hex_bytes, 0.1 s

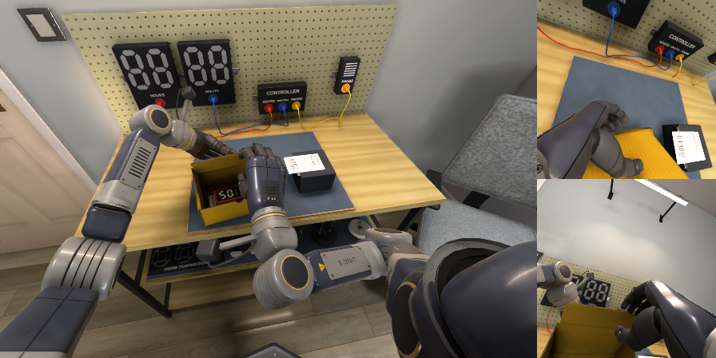R -52 316 341, -38 45 81, 18 -82 54, 29, tips 15 25 124, 21 69 125, 4 69 125, -13 70 122, -28 71 110. L -104 425 513, 85 51 -9, 24 -54 -80, 66, tips 15 -6 125, 21 -87 125, 4 -87 125, -12 -88 121, -27 -90 109. Base. Head -20 46. Camera 552, 0 72 70, 100 0 0

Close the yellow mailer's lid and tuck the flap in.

85E84D82381A7BB72AB218008008008008008008008008008008008008008008008008008008008008004CE800800800800800800800800800800800800800800800800800800800800
